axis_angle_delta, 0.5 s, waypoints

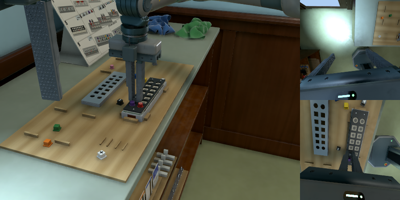R 535 -224 49, 0 0 -100, -99 15 0, 12. L 540 260 283, 0 0 -100, 0 -100 0, 128. Base. Camera 358 489 459, 16 -85 -50, -98 -19 1

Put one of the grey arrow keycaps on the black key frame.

right position: 0.0 0.0 0.8; gripper: 2.7
left position: 0.0 0.1 0.0
base: 0.1 0.1 0.0
